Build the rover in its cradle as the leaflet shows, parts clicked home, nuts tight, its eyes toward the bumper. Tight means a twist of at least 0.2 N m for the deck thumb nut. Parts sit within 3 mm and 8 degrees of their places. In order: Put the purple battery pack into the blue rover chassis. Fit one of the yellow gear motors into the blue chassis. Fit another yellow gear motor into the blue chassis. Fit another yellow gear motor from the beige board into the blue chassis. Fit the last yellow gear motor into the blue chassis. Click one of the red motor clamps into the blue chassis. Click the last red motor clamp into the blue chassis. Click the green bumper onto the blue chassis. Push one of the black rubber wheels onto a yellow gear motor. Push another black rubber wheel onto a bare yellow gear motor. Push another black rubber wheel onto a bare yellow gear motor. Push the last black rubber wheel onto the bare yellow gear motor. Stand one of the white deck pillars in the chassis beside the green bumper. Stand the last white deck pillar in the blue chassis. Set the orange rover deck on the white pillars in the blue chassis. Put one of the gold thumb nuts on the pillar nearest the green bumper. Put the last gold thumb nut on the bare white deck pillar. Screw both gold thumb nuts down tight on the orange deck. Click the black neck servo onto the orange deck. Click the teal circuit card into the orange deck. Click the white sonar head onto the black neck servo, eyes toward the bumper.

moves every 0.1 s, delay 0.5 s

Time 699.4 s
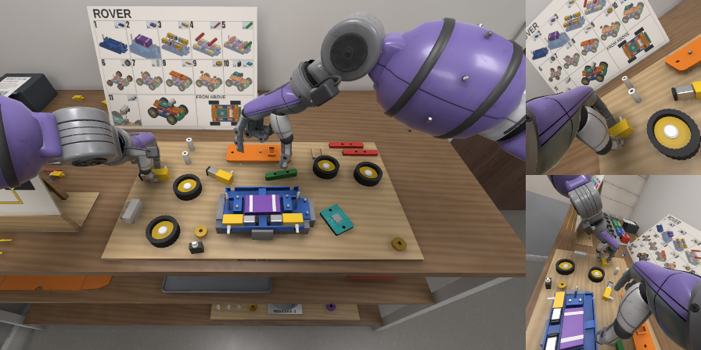C551 R502580328490597478413502549052t515501624i515592625m507544575r490541566e591546289 L442607339498600500509500400009t515470624i516437625m506455563r489457555e392529269 E500550

R500483506483505508500 L500489500i499499500r500500504
R500483505483505508500 L500489500500501499500t500501500i499499500m500500502r500500503e498492497
R501483505483505508500 L500490500m500500502
R501483505483505507500e495497503 L500491500500501499500m500500502
R501483505483505507500 L500495500m500500502
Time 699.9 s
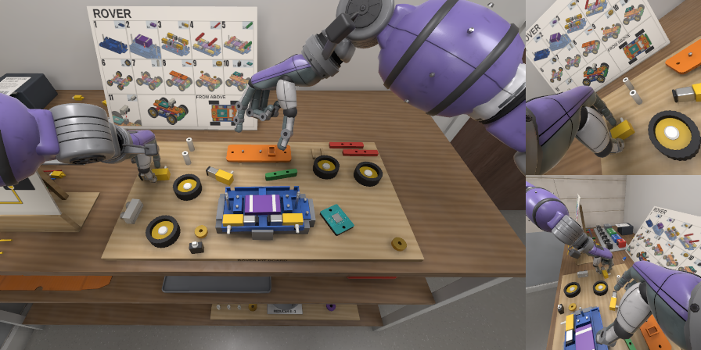C551 R502569331473582450418507556052t515501624i515592625m507544575r490541566e587546292 L442605339499600500508500400015t515474624i516432625m506457570r490460563e391528268 E500550

R500483505483505508500
R500484505483505508500
R500484505483505508500 Lm500499501
R500484504483504507500 L500500500
R500484504483505507500
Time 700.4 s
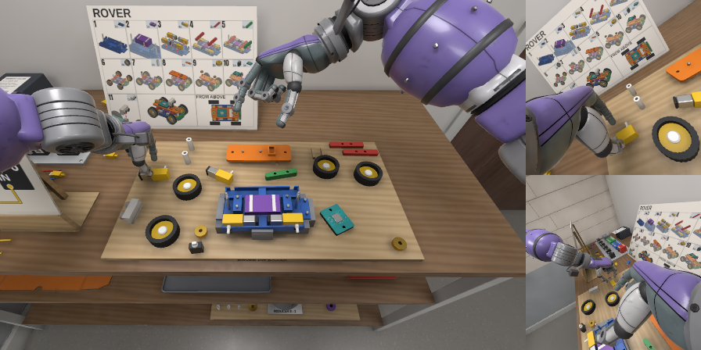C551 R502560333459561433421513560052t515501624i515592625m507544575r490541566e584546293 L442600339500600500507500400016t515475624i515431626m506457573r490460566e391525267 E500550

R500483504483505508500
R500485504484505508500
R500484503483505508500
R500485503483505507500
R500488505483505507500
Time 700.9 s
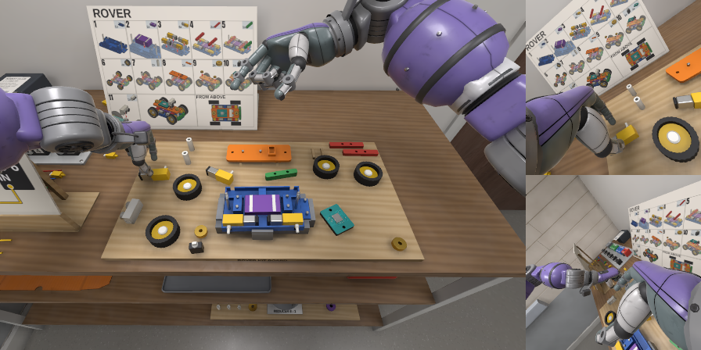C550 R501550335446532422424522561052t515501624i515592625m507544575r490541566e581547294 L442600339500600500507500400017t515475624i515431626m506456574r490460566e391525267 E500550

R499492506484504508500
R498499507486504507500
R498504508489504505500
R499505505
R499502502498500501500
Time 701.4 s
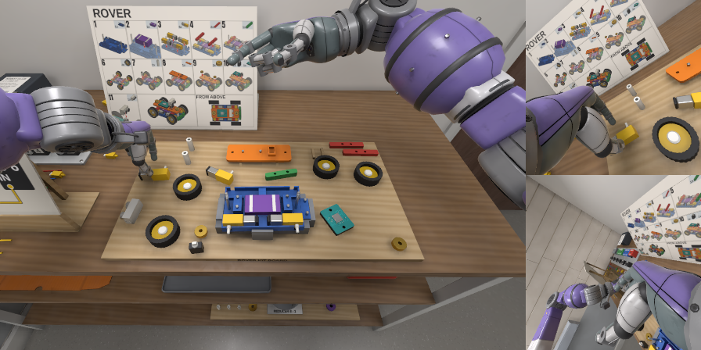C550 R501540337436497423427531560052t515501624i515592625m507544575r490541566e581551293 L442600339500600500507500400017t515475624i515431626m506456574r490460566e391525267 E500550

hold
R500500500500500500500
L500501500
L500507500
L499514500500499500500t500498500i500503500
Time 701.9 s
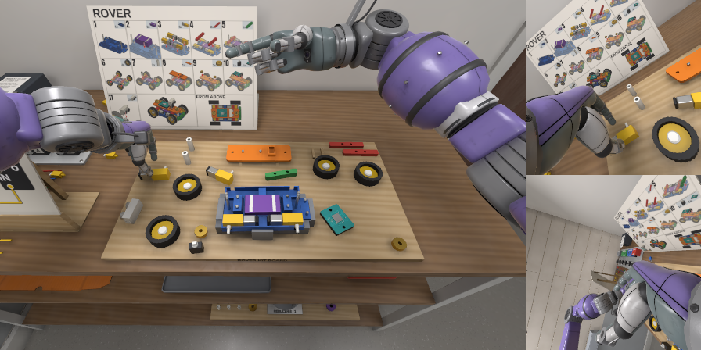C551 R500540340433480428427535558052t515501624i515592625m507544575r490541566e580555292 L442600339500600500507500400017t515475624i515431626m506456574r490460566e391525267 E500550

L499517499500498500500t500496500i500506500
L500515499
L500509500t500496500i501506500
Lt500497500i501506500
Lt500497500i501506500
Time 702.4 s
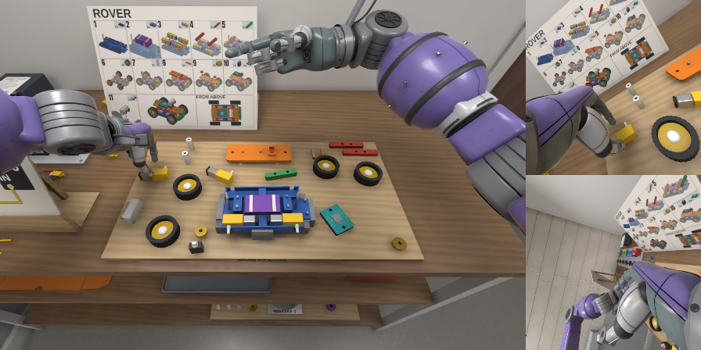C550 R500540340433480428427535558052t515501624i515592625m507544575r490541566e579555292 L441603339500600500508500400016t515475624i515431626m506456574r490460566e391526267 E500550

Lt500501500i500502499
Lt501490497i502511496m500500499r500500499
Lt502479493i503520492m500500497r500500497
R497500500 L501498500t503471489i505526488
R485502502 L502490500499503502500m500500497r500500497
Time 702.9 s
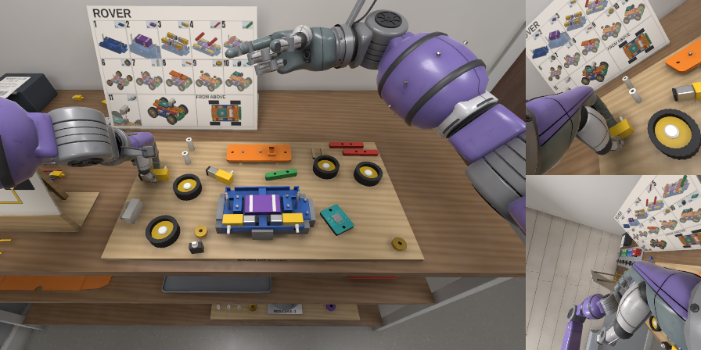C551 R500540340433480428427535558052t515501624i515592625m507544575r490541566e579555292 L441607339500600500509500400008t515470624i516439626m506456574r490460566e391529268 E500550

R473503504 L503481499499507503500m500500497r500500497
R470505501 L505479499499512505500m500500497
R475506497 L507483498499516507500i505526488m500500497r500500497e501486501
R485505496 L510485497499518509500
L510485497499518509500m500500497r500499497
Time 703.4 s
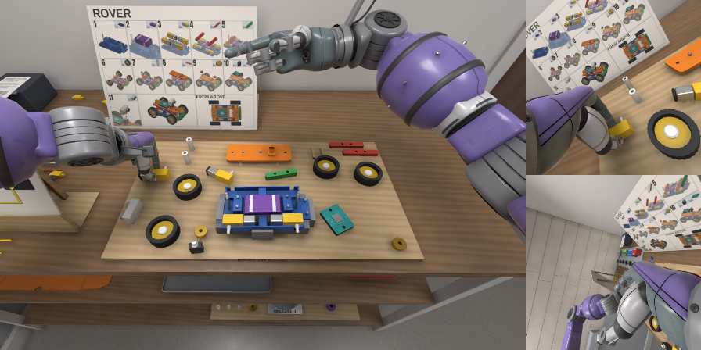C550 R498540340433480428427535558052t515501624i515592625m507544575r490541566e578555293 L442606339499600500507500400005t515469624i516441625m507456571r490459563e391528268 E500550

L509485497499518508500
R500500500 L508486497499518508500
L508486497500518508500m500500497r500499498
L508486497500518509500
L508486497501518509500
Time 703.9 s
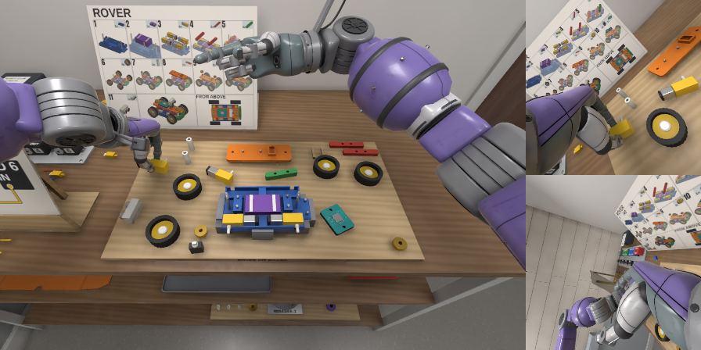C551 R487542340434480428427535558052t515501624i515592625m507544575r490541566e572556294 L445597338488599500483498401005t515469624i516441625m507456568r490459559e392522268 E500550

L507485497503518508500
L507485496504517508500e496498495
L506485496505517508500e497498495
L506486496505517508500
L505485497506517508500
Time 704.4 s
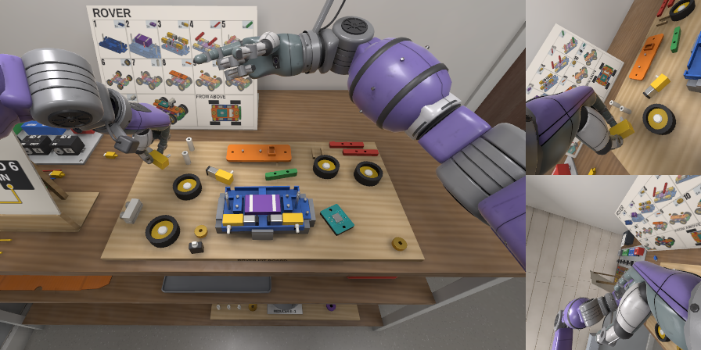C551 R487542340433480428427535558052t515501624i515592625m507544575r490541566e572556294 L449589337472596507450492414005t515469624i516441625m507456564r490458556e393517268 E500550

L505485496506517508500
L505486496506517509500
L506486496506517508500e497502495
L505486497506517508500e496502494
L504486497506517508500
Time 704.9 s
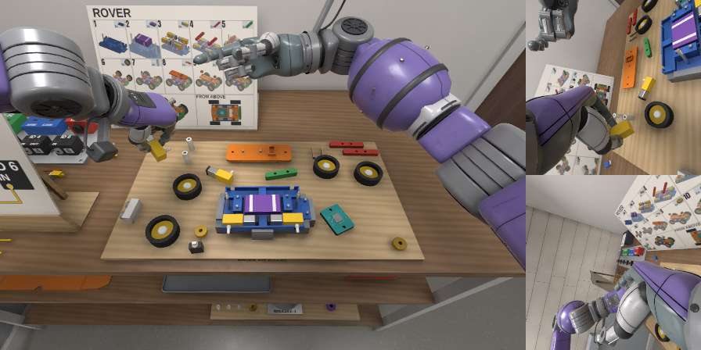C551 R487542340433480428427535558052t515501624i515592625m507544575r490541566e572556294 L452581335464589526427490432005t515469624i516441625m507456563r490458556e392515266 E500550

R500500500 L505485497506517508500
L505486496506517508500
L504486496506517508500e495505493
L504486496506517508500
L504487497505515508500
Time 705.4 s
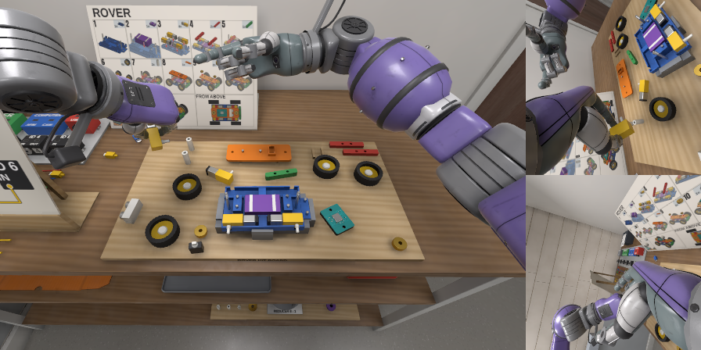C551 R487542340433480428427535558052t515501624i515592625m507544575r490541566e572556294 L454573334462579548411484456005t515469624i516441625m507456563r490458556e390514262 E500550

L503491499504510505500
hold
hold
L499500500
hold
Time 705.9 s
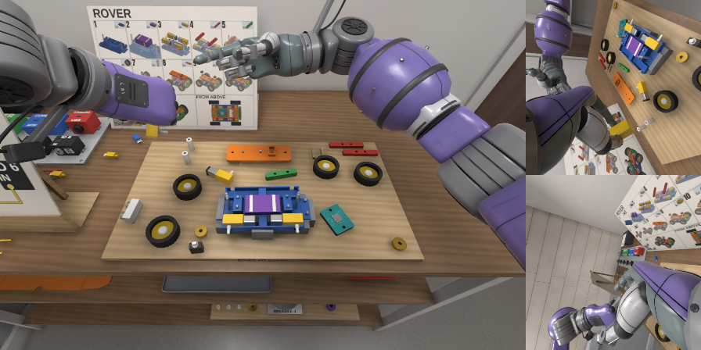C550 R487543340433480428427535558052t515501624i515592625m507544575r490541566e572556294 L457565333469568566405474482005t515469624i516441625m507456563r490458556e388514259 E500550

L500499500500501501500
L502494499502507503500t504473489i504525489m500499499r500499500
L503489497505513506500
L504486496506516508500e496503494
L504485496506517509500i503526488
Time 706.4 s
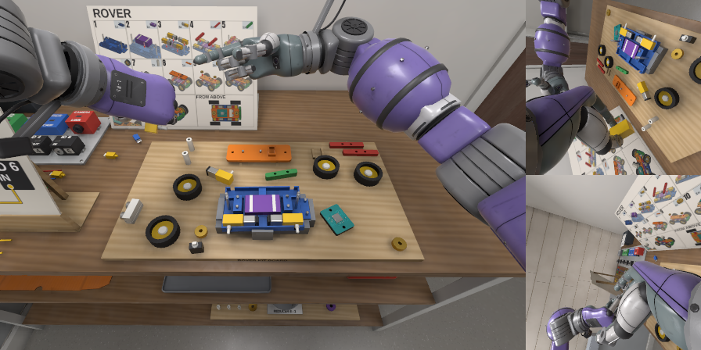C551 R487543340433480428427535558052t515501624i515592625m507544575r490541566e572556294 L457564333470567568405472485005t515469624i516441625m507456563r490458556e388514258 E500550

L504486498506517508500
L504485498506517508500
L503486498506517508500
L503485498506517508500e497504496
L503485498506517508500
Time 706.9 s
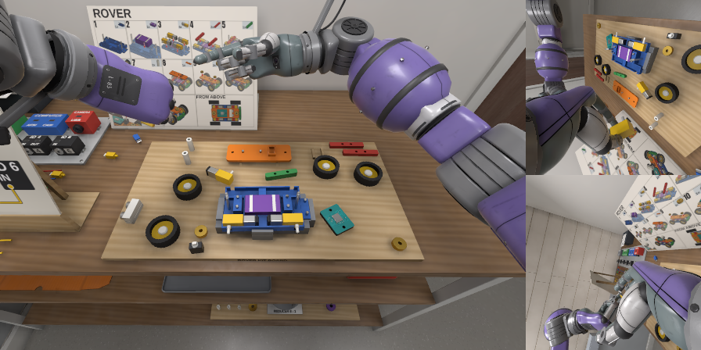C550 R487542340433480428427535558052t515501624i515592625m507544575r490541566e572556294 L459559332479558579407463503005t515468623i518440626m507455563r490457556e386515256 E500550

L503486498506517509500
L503485498507517509500
L503486498506517508500
L503486498506517508500
L503485499506518508500
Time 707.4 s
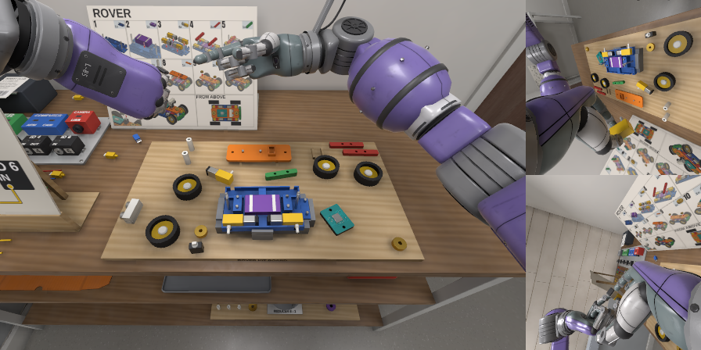C550 R487542340433480428427535558052t515501624i515592625m507544575r490541566e572556294 L461551332496548588417450523005t515468624i516440625m507455562r490457556e385515254 E500550

L503485499506517509500
L504486499506517508500
L504486499507517508500
L504488498507517508500
L505492498508517508500
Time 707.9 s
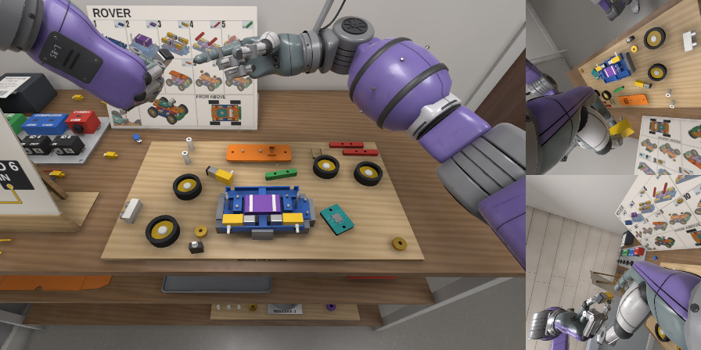C551 R487542340433480428427535558052t515501624i515592625m507544575r490541566e572556294 L464542330519538590438433541005t515468624i516440625m507455562r490457556e385514253 E500550

L507497498508517506500
L509503498509517505500
L509506497510517505500
L510508497511516504500
L511509498510515503500
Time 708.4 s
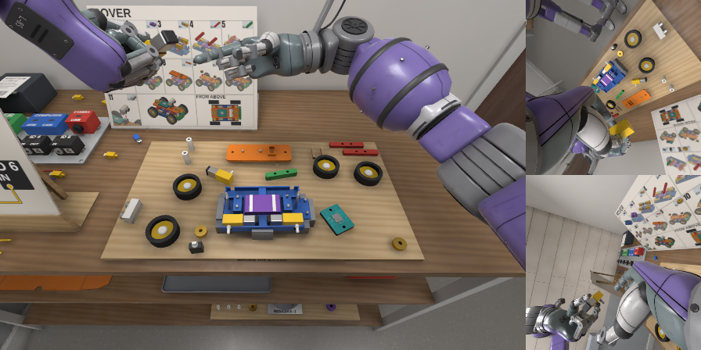C550 R487542340433480428427535558052t515501624i515592625m507544575r490541566e572556294 L467536329541532585463420548005t515468624i516440625m507455562r490457556e386513254 E500550

L513509504507511502500
L515507510504506501500
L511504510
hold
hold
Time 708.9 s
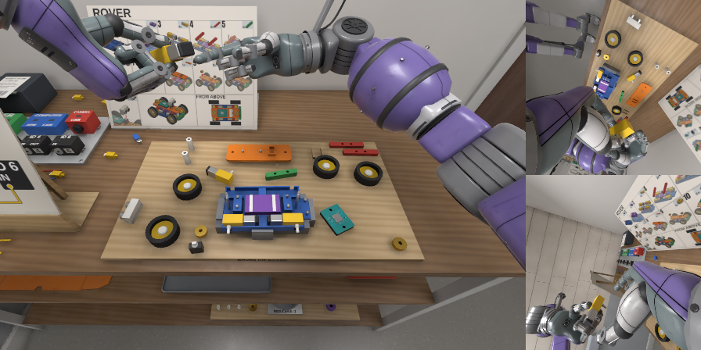C550 R487542340433480428427535558052t515501624i515592625m507544575r490541566e572556294 L473538328563522574483410540005t515468624i516440625m507455562r490457556e385516255 E500550

hold
hold
R504496497505499498500
R507492494511497495500
R509494493515496493500
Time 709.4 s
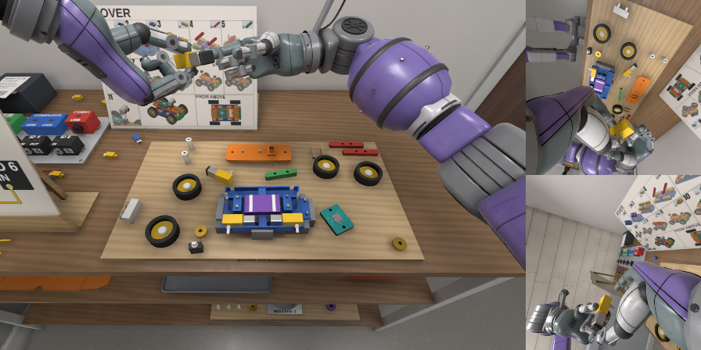C551 R487542340433480428427535558052t515501624i515592625m507544575r490541566e572556294 L477540331567520572486409538005t515468624i516440625m507455562r490457556e387516259 E500550

R508500494516495492500
R507506495517495492500
R505510496517495493500 L500499501499499500500
R504514496517495492500 L499495506496496499500
R504515496517495492500 L499491511492491498500
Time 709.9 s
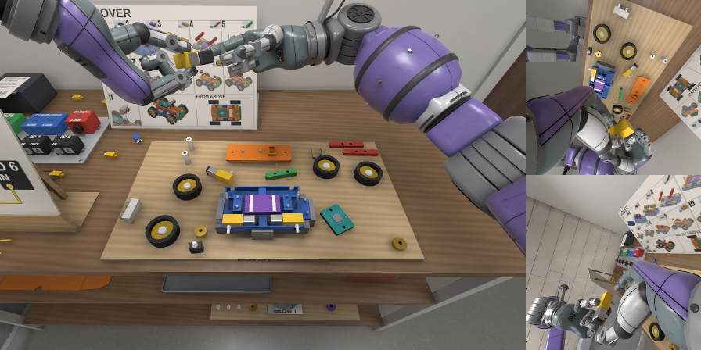C550 R490541338435494424427532560052t515501624i515592625m507544575r490541566e574553295 L477540331567520572486409538005t515468624i516440625m507455562r490457556e387516259 E500550

R504516496517495492500 L499492514489488497500
R504517496518494492500 L499495515487486497500
R503516496518495492500 L499502514487486497500
R503516495517495492500 L500510511487486496500
R503516495517495492500 L500517509487486496500e507495508
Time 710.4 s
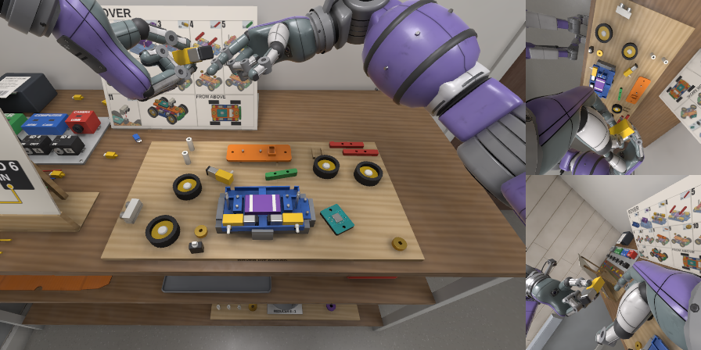C550 R493547335443526422425523562052t515501624i515592625m507544575r490541566e575548296 L476538333563523574482411542005t515468624i516440625m507455562r490457556e389515261 E500550

R503515495517495492500 L500520508487486496500e507496508
R503515495517495493500 L500520507487486497500
R503516495517495493500e510496497 L500522507487485497500
R504517494517495492500 L500521507487486496500
R504517494517495492500 L500521508487486496500
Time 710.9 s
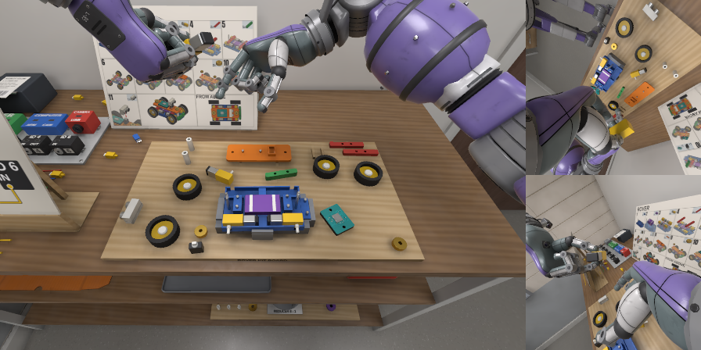C551 R495556333455554429422516561052t515501624i515592625m507544575r490541566e577547295 L476540339547536581466423554005t515468624i516440625m507455562r490457556e393512266 E500550

R503517494517495492500 L500521508487486496500
R503517494517495492500 L500521509487486496500
R503517494517495492500 L500522508487486496500
R504517493518495493500 L500522508487486497500
R504517493517495493500 L500521508487486497500e510501510
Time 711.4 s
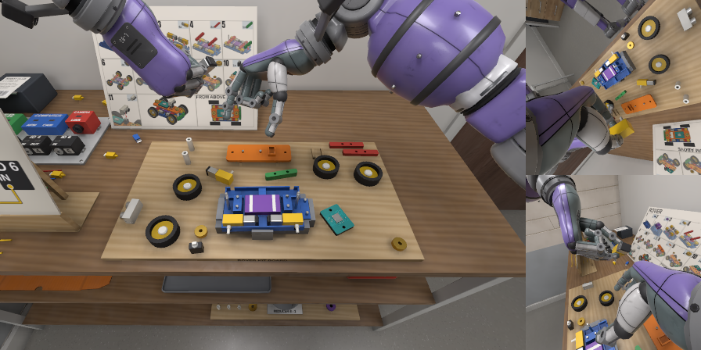C550 R498567331472581448418507557052t515501624i515592625m507544575r490541566e583546293 L475553344528555579445442560005t515468624i516440625m507455562r490457556e397513272 E500550

R505517492517495492500 L500520509487486496500
R505517492517495492500e509498495 L500521509487486496500
R504516492516495493500e510498494 L499522509487486496500
R503518494512496495500 L499522509487486497500
R503519496508498496500 L500522509487486497500
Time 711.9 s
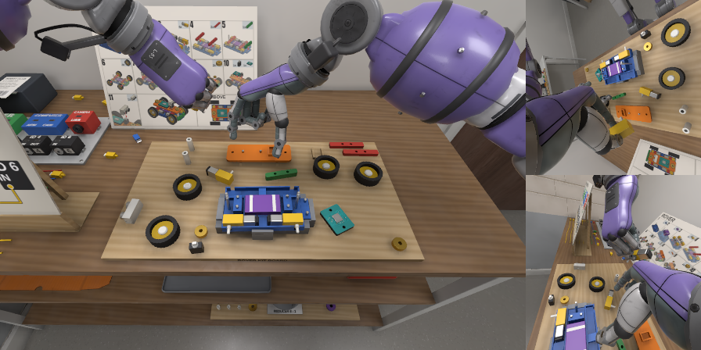C550 R500576329487596475414502551052t515501624i515592625m507544575r490541566e588546291 L474565348513572569427460555005t515468624i516440625m507455562r490457556e402515278 E500550

R502513498504499498500 L500521509487486496500
L499522509487486496500
L499521510488486496500
L499521510488486497500
L499522511487486496500
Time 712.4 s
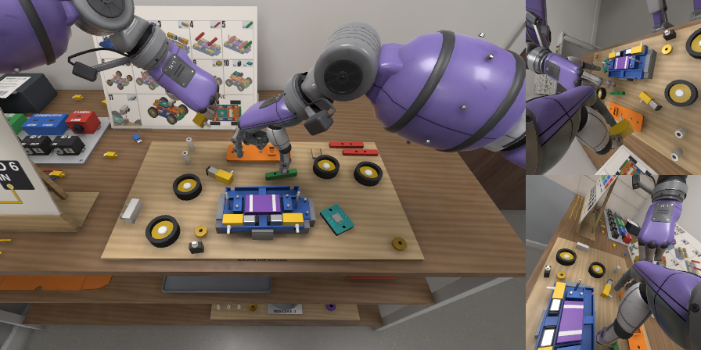C550 R503586326499600499410500544052t515501624i515592625m507544575r490541566e592547288 L474577352502586552412477542005t515468624i516440625m507455562r490457556e408519284 E500550

L498521511487486496500e516512511
L498521512487486497500
L498521513488486497500
L498522513488486496500
L498521512488486496500
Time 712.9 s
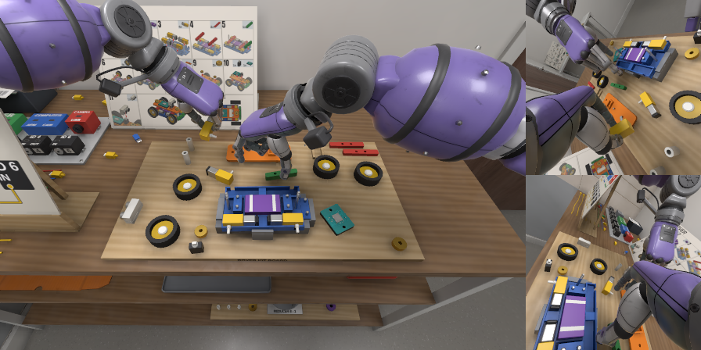C550 R503587326500600500410500544052t515501624i515592625m507544575r490541566e593548288 L473589356498595530403492522005t515468624i516440625m507455562r490457556e414526289 E500550

L499521509491490498500
L499520506494493499500
L500513503
hold
hold
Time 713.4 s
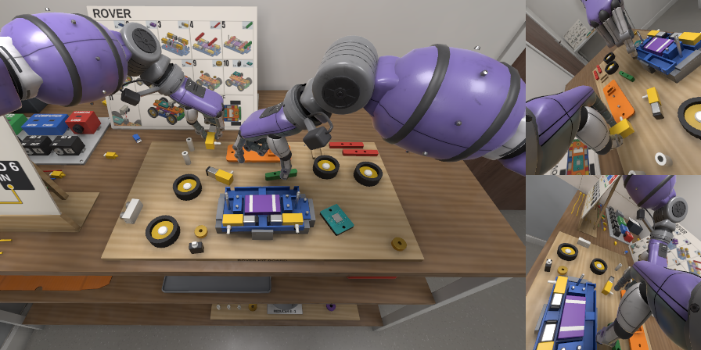C551 R503587326500600500410500544052t515501624i515592625m507544575r490541566e593548288 L472600362501600506400501497005t515468624i516440625m507455562r490457556e424535295 E500550

L499500500500500500500
hold
L500500500
L501498500
L502488498500497500500
L504479496500492500500e482480496
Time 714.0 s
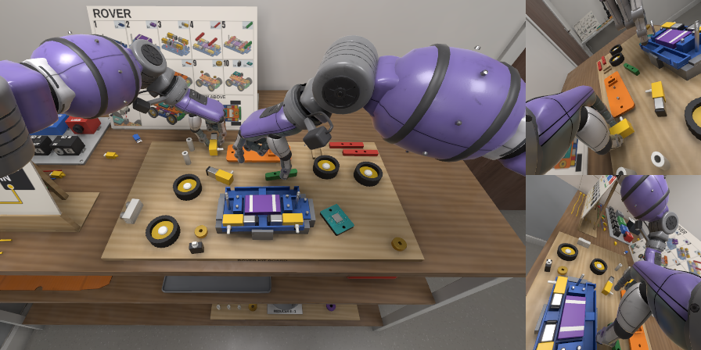C550 R503587326500600500410500544052t515501624i515592625m507544575r490541566e593548288 L472606363502600501400502491005t515468624i516440625m507455562r490457556e429539296 E500550

L506476493500487500500
L508479490500483500500
L506484488500481500500
L502486487500479499500
L495490486500480499500e480472486
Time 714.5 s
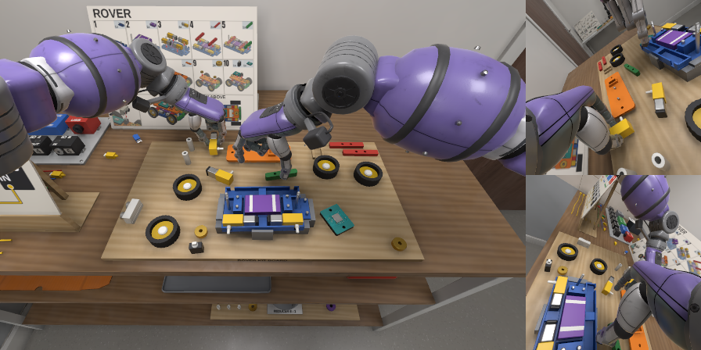C551 R503587326500600500410500544052t515501624i515592625m507544575r490541566e593548288 L472603363502600501401502488005t515468624i516440625m507455562r490457556e425536295 E500550

L489493486500480499500
L484495485500480500500e483475484
L482496485500480500500e482480482
L481498485500480500500e485484484
L480500485499480500500e487484484
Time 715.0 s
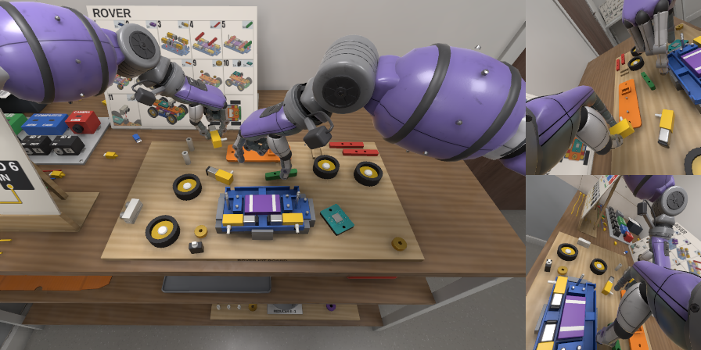C551 R503587326500600500410500544052t515501624i515592625m507544575r490541566e593548288 L475594357501600501410502457005t515468624i516440625m507455562r490457556e413522288 E500550

L480498486500480499500e486489484
L481502487499480500500e484501485
L481505490499480500500t502475490i505527487e481513485
L481508492500480500500e479524485
L479510494501479500500e481527486
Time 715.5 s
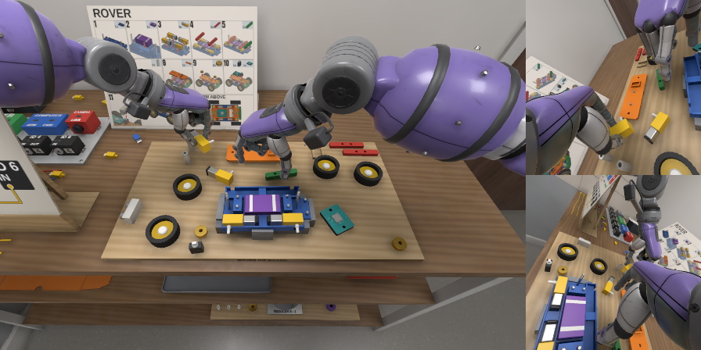C551 R503587326500600500410500544052t515501624i515592625m507544575r490541566e593548288 L466592349501600502431502428005t515468624i516440625m507455562r490457556e405511279 E500550

L478511494501479500500e485524488
L479513494500480501500
L480512495500480500500
R500501500 L480513495500480500500t504474490
L481513494500481500500
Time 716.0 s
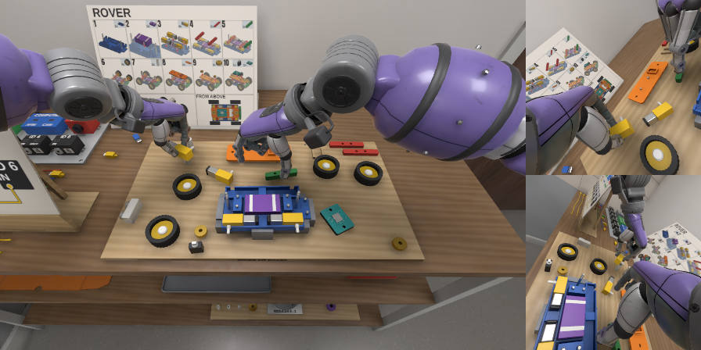C551 R503587326500600500410500544052t515501624i515592625m507544575r490541566e593548288 L456594343501600502460502408005t515468624i517441625m507455562r490457556e395518271 E500550

L485516495500485500500
L490517497500490500500
L495512499500495501500
hold
hold
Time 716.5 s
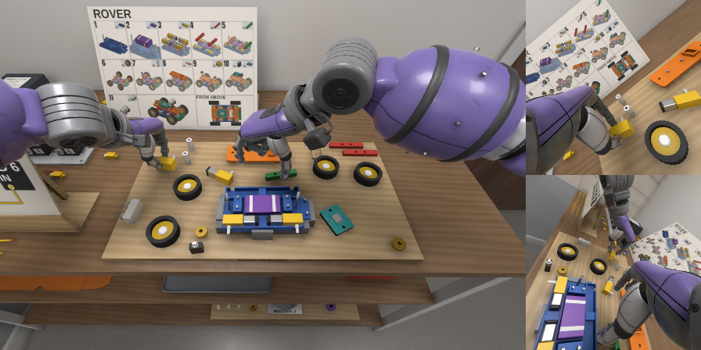C551 R503587326500600500410500544052t515501624i515592625m507544575r490541566e593548288 L445601341500600502496502400005t514468624i517441625m507455562r490457556e391525267 E500550

hold
L500500500500499500500t505474490
L500502500500496500500
L501503500500495500500
L501503500500495500500e505500506
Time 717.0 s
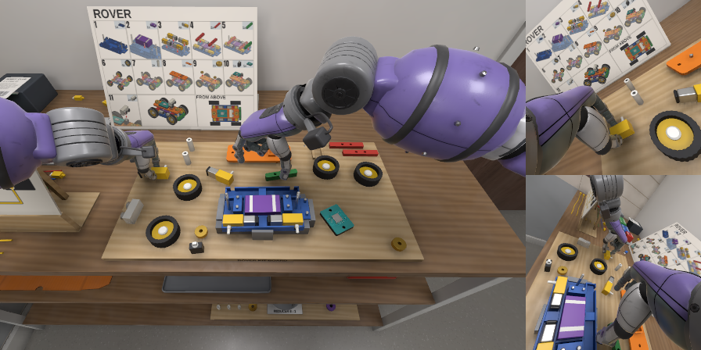C551 R503587326500600500410500544052t515501624i515592625m507544575r490541566e593548288 L441606340499600502509502400005t515468624i517441625m507455562r490457556e391528268 E500550

L500503500500496501500e504499505
Le502499503
hold
hold
hold
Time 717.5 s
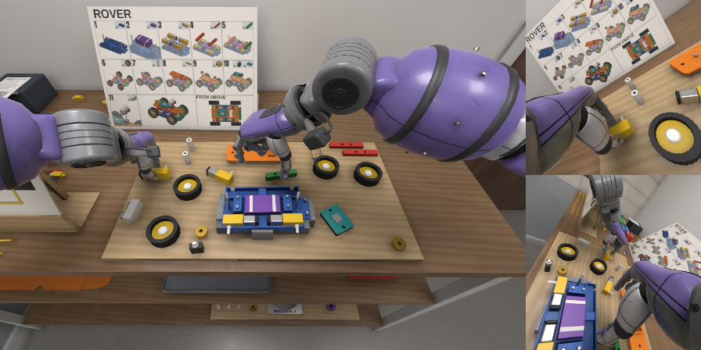C551 R503588326500600500410500544052t515501624i515592625m507544575r490541566e593548288 L441607340499600502514502401006t515468624i517441625m507455562r490457556e392529269 E500550

R500494503495502502500 Lt502486496i501514495
R500488505489503505500 Lt500499500i500501500
R500484507485504507500 L500499500t500501500i500499500
R500483508484505507500 Lt500501500i501498500
R500482508483505507500 Lt500502500i500498500
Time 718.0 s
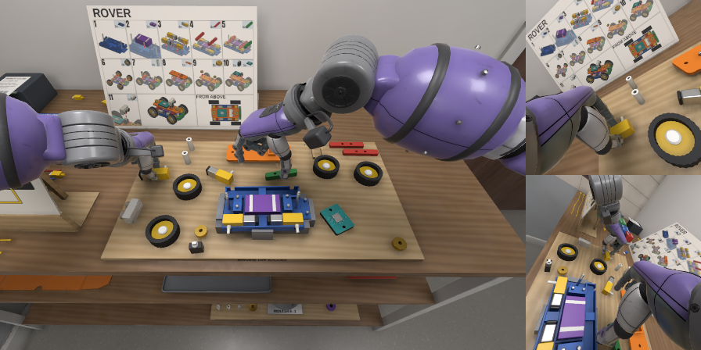C551 R503587326500600500410500544052t515501624i515592625m507544575r490541566e593548288 L441607339498600502516503401006t515468624i517441625m507455562r490457556e393528270 E500550

R500481507483505508500 Lt500502500i500498500
R500482506484505508500 L500498500t500505500i499494500m500501504r500502504
R500482506484505508500 L500496500t500503500m500502507r500501505
R501483506483505507500 L500494500499501500500m500501508r500501505
R501483506483504507500 L500492500499503499500m499501507r500501505
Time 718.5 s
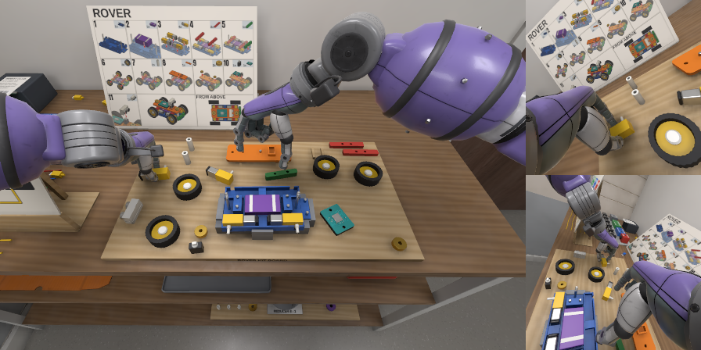C551 R502580328490597478413502550052t515501624i515592625m507544575r490541566e591547289 L441607339498600502516502401009t515471624i517438626m507455562r490457556e393528270 E500550

R500483506483504508500 L501489500499504499500m499500502r500501505
R500483506483505508500e494497504 L501488500499505499500t500501500i499499499m500500502r500501504
R501483505483505507500 L501490500499505499500m500500502
R501483505484505507500 L500492500499503499500i499499500
R500484505484505507500 Lm500500502
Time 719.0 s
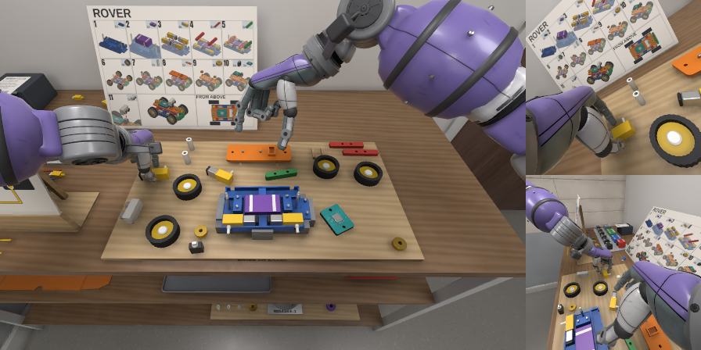C551 R502569331473582450418507556052t515501624i515592625m507544575r490541566e586547292 L441605339499600501514502401015t515474624i516432626m507457571r490458562e392527269 E500550

R500484505483505508500
R500484505483505508500 L500500500
R501484504483505507500 Li500501500
R500483504483505507500 L500500500500501500500
R500484504483505508500
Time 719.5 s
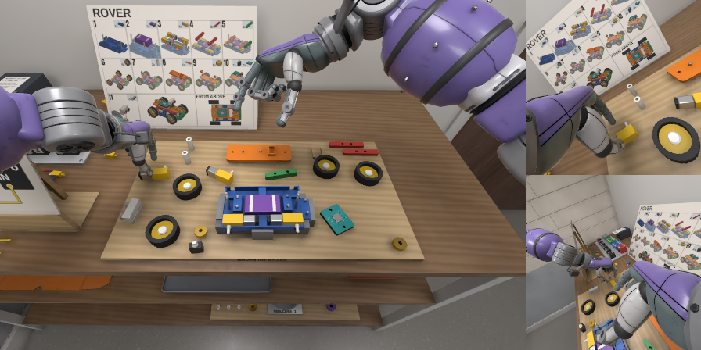C550 R502560333459561433421513560052t515501624i515592625m507544575r490541566e584546293 L442600339500600500508500400017t515475624i515430625m506457574r490459566e391525267 E500550

R500484504483505508500
R500484504483505508500
R500484503483505508500
R500485503483505507500
R500488505483505507500e502505498
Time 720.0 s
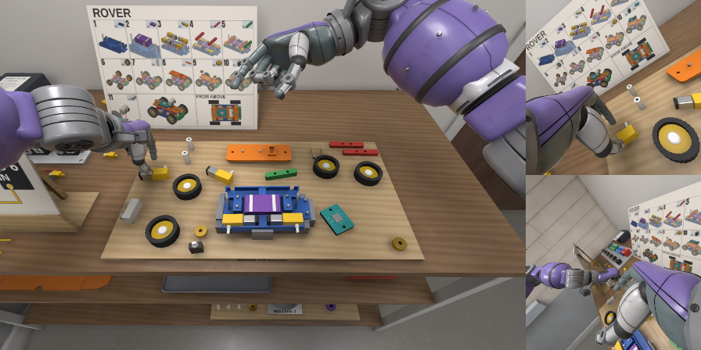C550 R501549335445529422425522562052t515501624i515592625m507544575r490541566e581548294 L442600339500600500507500400017t515475624i515430626m506457574r490459566e391525267 E500550

R499492506484505508500e501506498
R498499507486504507500
R498504507489503505500
R499504505493502503500
hold
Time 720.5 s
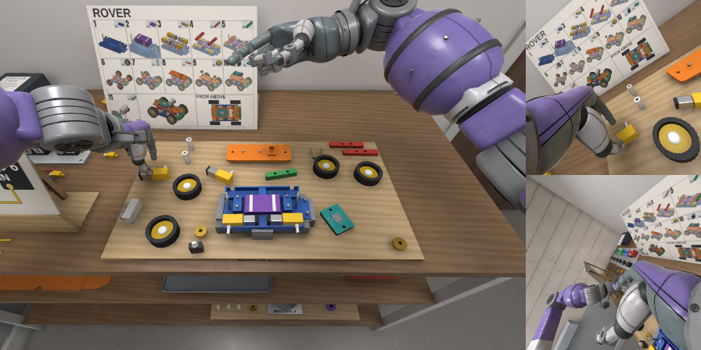C550 R501540337436498423427531560052t515501624i515592625m507544575r490541566e581551293 L442600339500600500507500400017t515475624i515431626m506457574r490459566e391525267 E500550

hold
hold
L500507500500498500500
L500514500500496500500t500498500i500504500
L500518500t500496500i500506500
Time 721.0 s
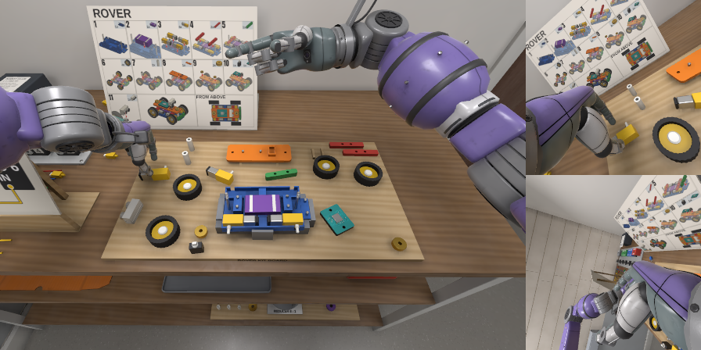C551 R500540340433480428427535558052t515501624i515592625m507544575r490541566e580555292 L442600339500600500507500400017t515475624i515431626m506457574r490459566e391525267 E500550

L500515500500498500500i500506500
L499509500t500496501i500506500
L500503500t500497501i501506500
Lt500496500i501506500
Lt500498499i500502499
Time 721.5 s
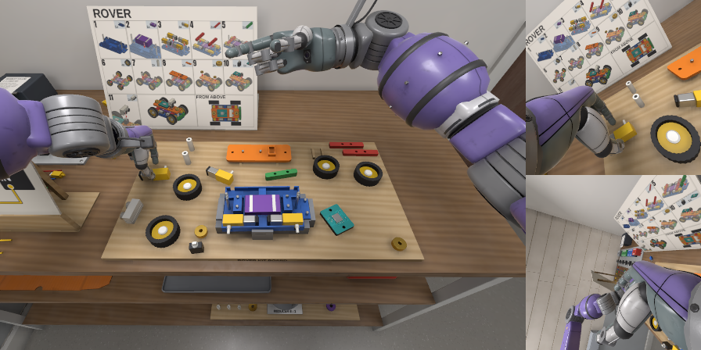C551 R500540340433480428427535558052t515501624i515592625m507544575r490541566e580555292 L442605339500600500511500401014t515474624i515433626m506457574r490459566e392527268 E500550

Lt501488496i502511496m500500499r500500499
Lt502478492i504521491m500500497r500500497
R497501501 L500498500500501501500t503471488i505528487
R485502503 L501490499500504502500t503472489m500500497r500500497e500492499
R473503504e479503507 L503481499500507503500m500500497r500500497e499486498
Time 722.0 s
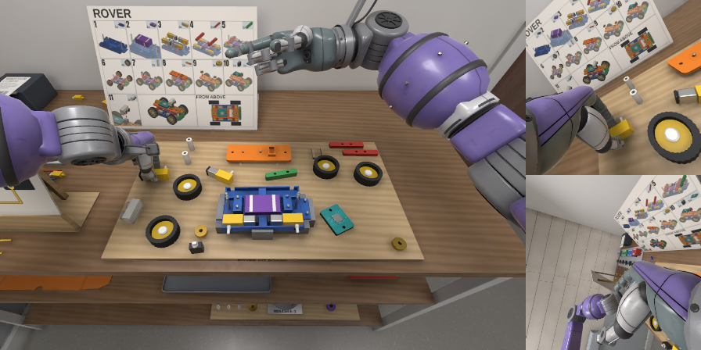C550 R500540340433480428427535558052t515501624i515592625m507544575r490541566e580555292 L442607339500600500512500401007t515470625i516439626m506457574r490459566e392528269 E500550

R469505500e480506506 L505479499499512505500m500500497
R474508497 L507483497498516507500t505473489m500500497r500500497
R486503497 L509483498499518508500
L509486497499518509500m500500497r500499497
L509486497498518509500e501496501
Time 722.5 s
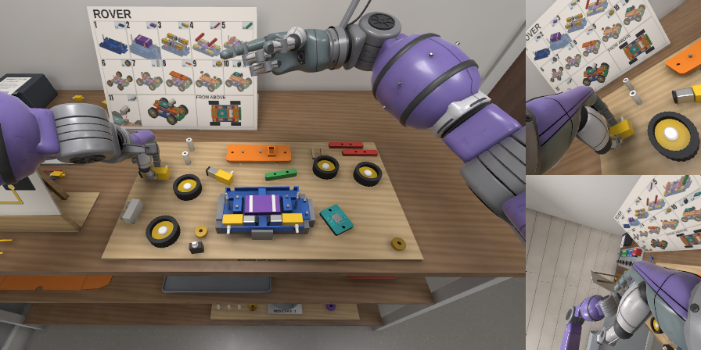C550 R494541341433480428427535558052t515501624i515592625m507544575r490541566e575555294 L442604339498600500507500400004t514468624i517440625m506457570r490459562e392526269 E500550

R500500500 L509486497498518508500
L508487497499518508500m500500497r500499498
L509485497500519508500
L508485497501518509500
L507485497503517509500t506473489m500499499r499499500
